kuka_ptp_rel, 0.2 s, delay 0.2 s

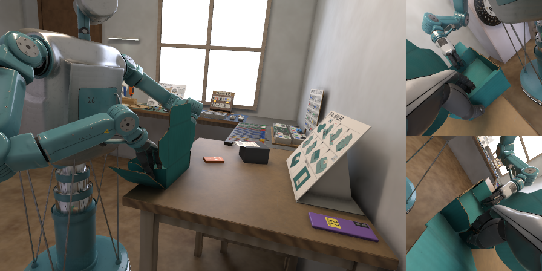R joints 35 38 -41 120 59 -71 -41, 420 -104 840, 27 0 -96, 1 100 0, 0, tips 14 42 124, 23 53 125, 4 54 125. L joints 53 41 -58 107 81 -68 -40, 419 104 838, 0 0 -100, 3 100 0, 36, tips 16 -29 124, 22 -80 126, 4 -80 125. Torso joints 275. Base. Camera 743 -734 1152, -25 94 -23, 96 28 8

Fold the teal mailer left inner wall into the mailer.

R: SET_thumb({thumb_x 1.4, thumb_y 0.6, thumb_z 0.2})
R: SET_index({index_x -0.1, index_y -1.9, index_z -1.8})
L: GRIP(30.4)
L: SET_thumb({thumb_x 0.4, thumb_y -2.0, thumb_z 0.1})
